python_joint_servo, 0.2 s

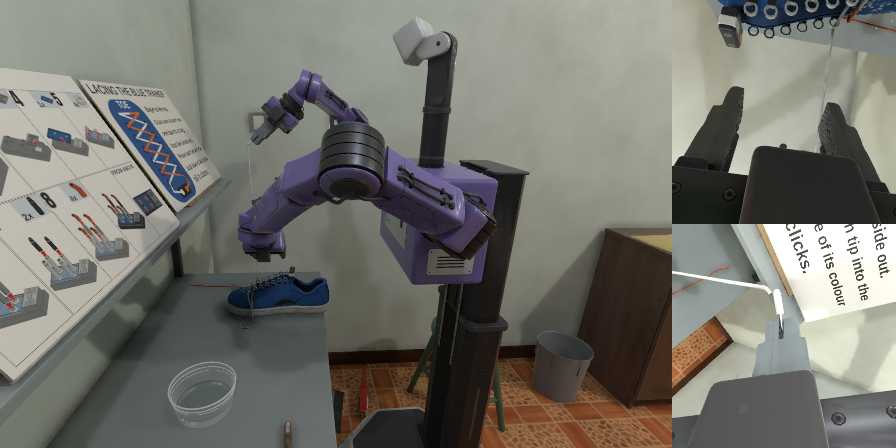R joints 149 56 73 115 -56 -100 14, 495 -209 472, 72 -4 -70, 67 -24 70, 2. L joints 125 25 43 107 17 -32 96, 458 -43 187, -5 -79 -62, 100 -6 0, 64. Torso joints 738. Base. Camera 379 862 567, -11 -94 -31, -99 10 2
right.servo_j([2.595, 0.969, 1.276, 2.015, -0.983, -1.748, 0.239])
right.gripper.move(0.002)
left.servo_j([2.188, 0.442, 0.753, 1.867, 0.291, -0.552, 1.682])
left.gripper.move(0.064)
torso.move(0.738)
base.move(0.000, 0.000, 0.000)

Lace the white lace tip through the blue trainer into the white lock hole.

right.servo_j([2.655, 0.902, 1.342, 1.915, -1.023, -1.802, 0.232])
right.gripper.move(0.000)
left.servo_j([2.186, 0.449, 0.754, 1.874, 0.289, -0.547, 1.674])
left.gripper.move(0.094)
